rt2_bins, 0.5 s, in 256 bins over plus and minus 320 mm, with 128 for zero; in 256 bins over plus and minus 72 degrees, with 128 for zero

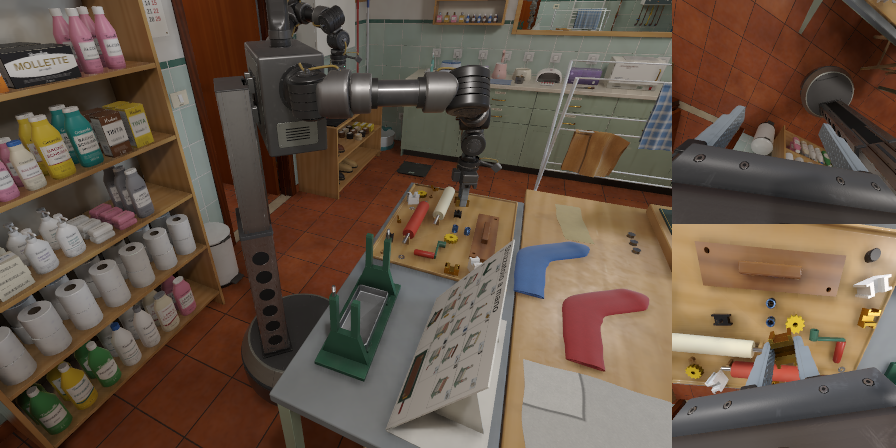R 573 -275 999, 1 0 -100, -41 -91 0, 28. L 349 387 1231, 0 0 -100, -45 -89 0, 104. Base. Camera -138 -1165 1614, 23 80 -55, 95 -30 -3

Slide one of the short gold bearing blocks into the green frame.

0 108 97 167 128 127 167 198 128 128 128 128 128 128 15 128 128 128
